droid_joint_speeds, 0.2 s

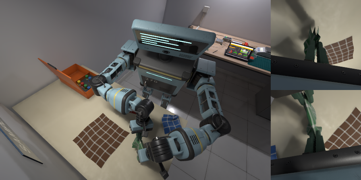R joints 115 11 -80 95 71 -93 41, 530 23 156, 30 7 -95, 62 -77 14, 3. L joints 115 19 -77 69 -86 93 88, 599 80 155, -7 -22 -97, 62 -77 13, 8. Torso joints 388. Base. Camera 786 70 831, -63 -23 -74, -39 92 6

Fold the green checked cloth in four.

[0.02, 0.17, -0.06, -0.08, -0.10, 0.16, -0.70, 1.00, -0.05, -0.01, 0.03, -0.04, -0.13, -0.29, 0.36, 0.94, 0.000, 0.000, 0.000, 0.00]
